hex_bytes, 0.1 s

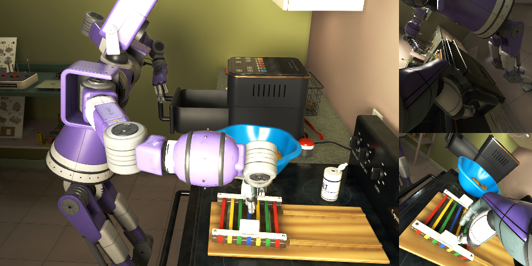R 130 561 796, 5 100 5, 12 -6 99, 16, tips 15 32 124, 23 63 126, 7 62 125, -10 41 66. L -162 552 1591, 26 97 -2, 7 0 100, 36, tips 15 -21 124, 23 -72 125, 7 -72 125, -10 -40 66. Base. Camera 693, 0 41 91, 100 0 0

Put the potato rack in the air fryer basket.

800800800800800800D628008008008008008008008008008008008007F57FF7A88008008009F5800800800800800800800800800800800800800800800
